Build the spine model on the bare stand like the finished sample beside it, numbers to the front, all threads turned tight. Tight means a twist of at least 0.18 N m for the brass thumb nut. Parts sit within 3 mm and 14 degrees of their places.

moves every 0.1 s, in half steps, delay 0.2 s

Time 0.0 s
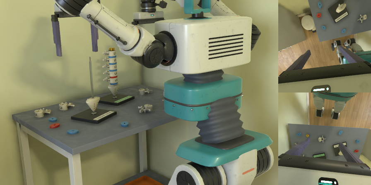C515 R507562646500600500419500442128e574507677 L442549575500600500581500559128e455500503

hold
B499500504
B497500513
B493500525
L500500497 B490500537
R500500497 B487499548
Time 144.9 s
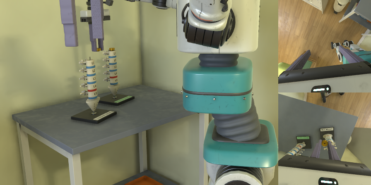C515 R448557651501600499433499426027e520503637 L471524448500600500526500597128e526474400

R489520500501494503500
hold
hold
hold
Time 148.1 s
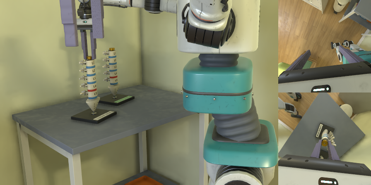C515 R441566649500600500408500538027e514507632 L471524448500600500526500597128e526474400

R499500502502610501500
R499500502502610501500
R499500502502608501500
R499500502502608501500
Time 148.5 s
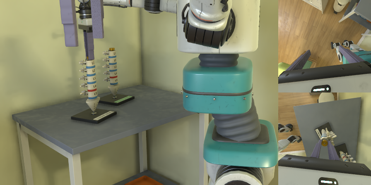C515 R441566649500600500466500594027e514507632 L471524448500600500526500597128e526474400

R499500502502608501500
R499500504502608501500
R499500504502608501500e498492499
R499500504503608499500
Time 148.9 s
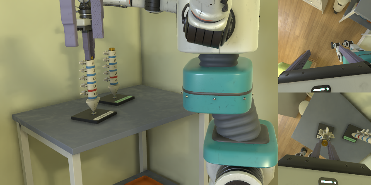C515 R441566649500600500547500588027e514507632 L471524448500600500526500597128e526474400

R499500504503608499500
R499500504503610499500
R500500504502610501500
R500502504502608501500
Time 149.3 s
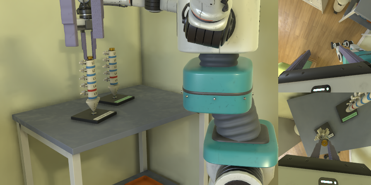C515 R441566649500600500597500525027e514506632 L471524448500600500526500597128e526474400

R500502504501608498500
R500502504501608498500
R500502504500608500500
R500502504500604500513
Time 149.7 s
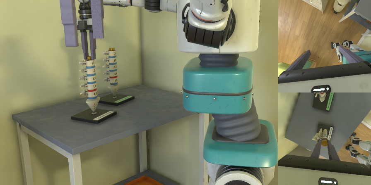C515 R441566649500600500584500446027e514506632 L471524448500600500526500597128e526474400

R501502503501580498500
R501502503501550498500
R501502503500524500500
hold
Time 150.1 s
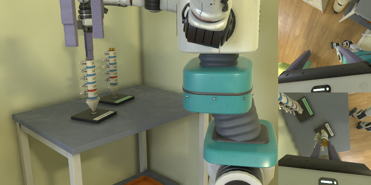C515 R441566649500600500532500405027e514506632 L471524448500600500526500597128e526474400

hold
hold
hold
hold
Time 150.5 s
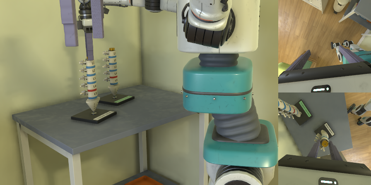C515 R441566649500600500525500403040e514506632 L471524448500600500526500597128e526474400

hold
R500500500500472500500
R500500500500440500500
R500500500500416500500
R500500500500398500500
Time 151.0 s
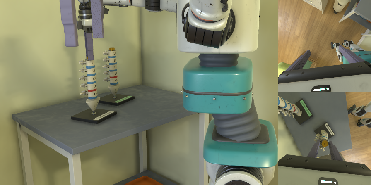C515 R441566649500600500534500406040e514506632 L471524448500600500526500597128e526474400

R500500500500390500500
R500500500500390500500
R500500500500390500500
R500500500500390500500
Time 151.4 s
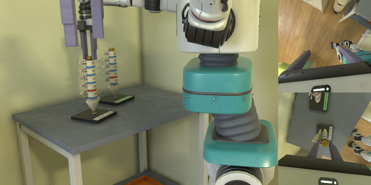C515 R441566649500600500588500453040e514506632 L471524448500600500526500597128e526474400

R502500501500390500500e502496501
R500500500500388500500
R500500500500388500500
R500500500500390500500
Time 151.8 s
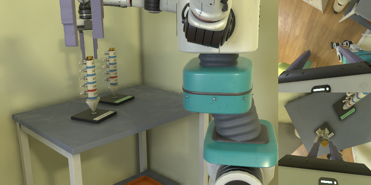C515 R441566649501600500594500535040e514506632 L471524448500600500526500597128e526474400

R500500500499390502500
R500500500499390502500
R500500500500390500500
R500500500500390500500
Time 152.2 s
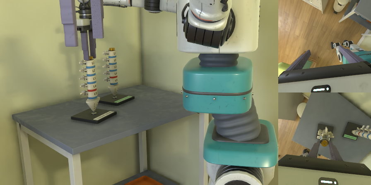C515 R441566649500600500536500593040e514506632 L471524448500600500526500597128e526474400

R500500500500388500500
R500500500500388500500
R500500500500390500500
R500500500500390500500
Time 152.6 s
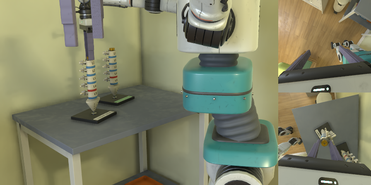C515 R441566649500600500453500588040e514507633 L471524448500600500526500597128e526474400

R500500500500390500500
R500500500500390500500
R500500500500390500500
R500500500500388500500
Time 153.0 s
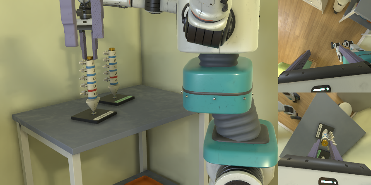C515 R441566649500600500403500524040e514507633 L471524448500600500526500597128e526474400

R500500500500388500500
R500500500500394500460
R500500500501420498500
R500500500501450498500
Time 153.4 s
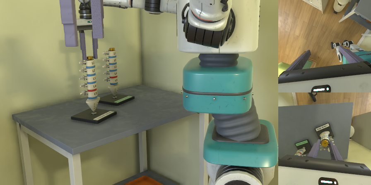C515 R441566649500600500418500442040e514508633 L471524448500600500526500597128e526474400

R500500500500476500500
hold
hold
hold
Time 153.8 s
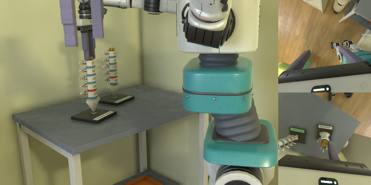C515 R441566649500600500450500413027e513508632 L471524448500600500526500597128e526474400

hold
R502500501500528500500
R502500501500556500500
R502500501500578500500e504492501
R502500501500596500500
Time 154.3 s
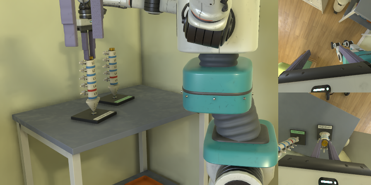C515 R441566649500600500438500421027e513508632 L471524448500600500526500597128e526474400

R502500501500604500500
R502500501500604500500
R502500501500604500500
R502500501500604500500
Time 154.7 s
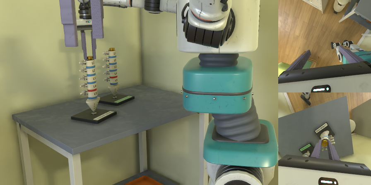C515 R441566649500600500402500481027e514507632 L471524448500600500526500597128e526474400

R502500501500604500500
R502500501500606500500
R502500501500606500500
R501500503500604500500
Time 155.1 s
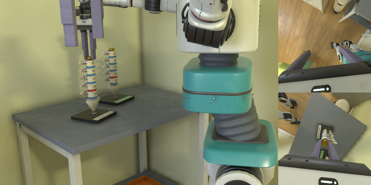C515 R441566649500600500417500556027e514507633 L471524448500600500526500597128e526474400

R501500503501604498500
R501500503501604498500
R501500503500604500500
R501500503500606500500
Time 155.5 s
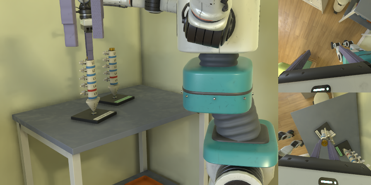C515 R441566649500600500482500598027e514507633 L471524448500600500526500597128e526474400

R501500503500606500500
R501500503500604500500
R501500503500604500500
R501500503500606500500e503490499
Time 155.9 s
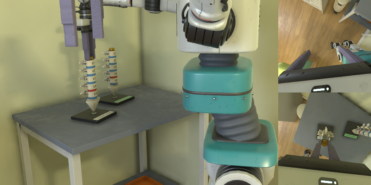C515 R441566649500600500557500582027e514507633 L471524448500600500526500597128e526474400

R501500503500606500500
R501500503500604500500
R501500503501604498500
R501500503501606498500
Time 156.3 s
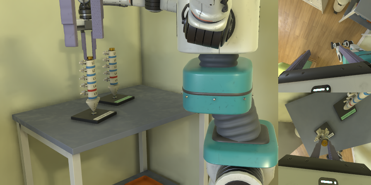C515 R441566649500600500599500517027e514506632 L470524448500600500526500597128e526474400

R501500503500606500500
R501500503500604500500
R501500503501604498500
R501500503501600498513
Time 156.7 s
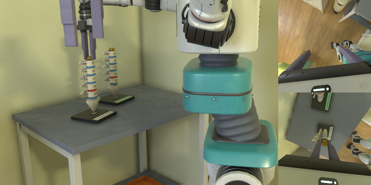C515 R441566649500600500581500442027e514505632 L470524448500600500526500597128e526474400

R501500503500576500500
R501500503500548500500
R501500503500524500500
R502500501500508500500
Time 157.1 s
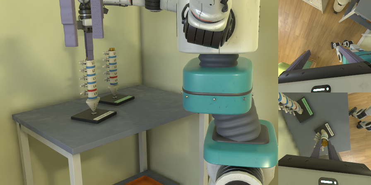C515 R441566649500600500531500405027e514505632 L471524448500600500526500597128e526474400

hold
hold
hold
hold
R500500500500472500500
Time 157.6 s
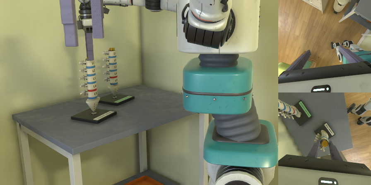C515 R441566649500600500524500403040e514505633 L471524448500600500526500597128e526474400

R500500500500442500500
R500502500500416500500
R500500500500398500500
R500500500500390500500
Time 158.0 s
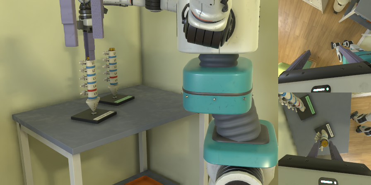C515 R441566649500600500552500415040e514505633 L471524448500600500526500597128e526474400

R500500500500390500500
R498500499500390500500
R498500499500390500500
R500500500500390500500
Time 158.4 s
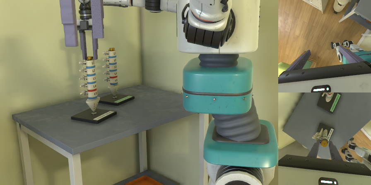C515 R441566649500600500598500481040e514506633 L471524448500600500526500597128e526474400

R500500500500388500500
R500500500500388500500
R500500500500390500500
R500500500500390500500
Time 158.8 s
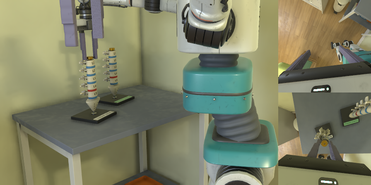C515 R441566649500600500579500561040e514507632 L471524448500600500526500597128e526474400

R500500500500390500500
R500500500500390500500
R500500500500390500500
R500500500500388500500
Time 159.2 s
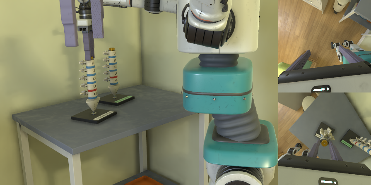C515 R441566649500600500507500600040e514507632 L471524448500600500526500597128e526474400

R499500502500388500500
R499500502498390499500
R500500500498390499500
R501500498500390500500
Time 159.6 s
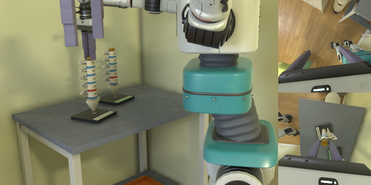C515 R441566649500600500429500571040e514507633 L471524448500600500526500597128e526474400

R502500501500390500500e504494501
R500500500500390500500
R498498499500390500500
R500500500500388500500
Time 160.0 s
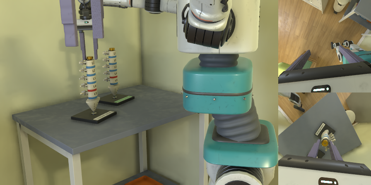C515 R441566649500600500400500494040e514507633 L471524448500600500526500597128e526474400

R500500500500394500460
R500500500500420500500
R500500500500450500500
R500500500500476500500
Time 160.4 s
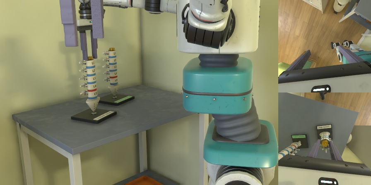C515 R441566649500600500435500424040e514507633 L471524448500600500526500597128e526474400

hold
hold
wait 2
R501500503501526498500
R501500503501556498500
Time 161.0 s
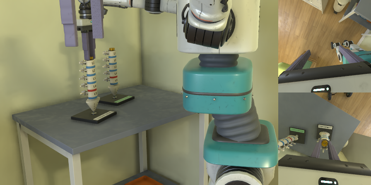C515 R441566649500600500448500414027e514508633 L471524448500600500526500597128e526474400

R501500503500580500500
R501500503500596500500
R501500503500602500500
R501500503500604500500
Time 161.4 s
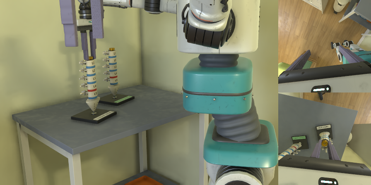C515 R441566649500600500421500439027e514508633 L471524448500600500526500597128e526474400

R501500503501604498500
R501500503501604498500
R501500503500606500500
R501500503500606500500
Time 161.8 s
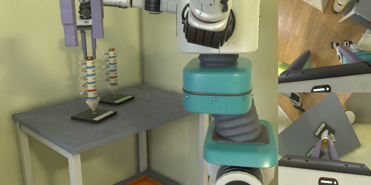C515 R441566649500600500401500512027e514508632 L471524448500600500526500597128e526474400

R501500503501604498500
R501500503501604498500
R501500503500604500500e502490501
R501500503500604500500
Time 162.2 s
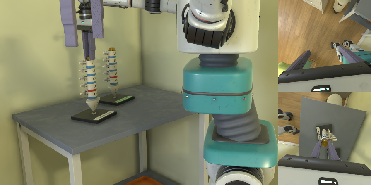C515 R441566649500600500439500579027e514508633 L471524448500600500526500597128e526474400

R501500503500606500500
R501500503500606500500
R501500503501604498500
R501500503501604498500
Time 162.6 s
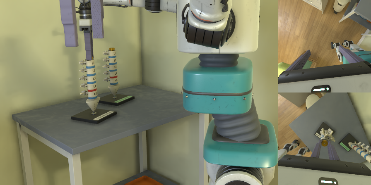C515 R441566649500600500514500599027e514506633 L471524448500600500526500597128e526474400

R501500503500604500500
R501500503502604501500
R501500503502606501500
R501500503500604500500
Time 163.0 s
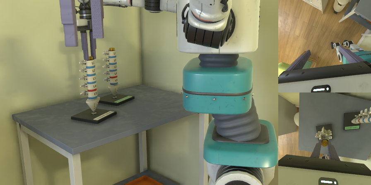C515 R441566649500600500580500560027e514506632 L471524448500600500526500597128e526474400

R501500503500604500500
R501500503500604500500
R501500503500604500500
R501500503500604500500
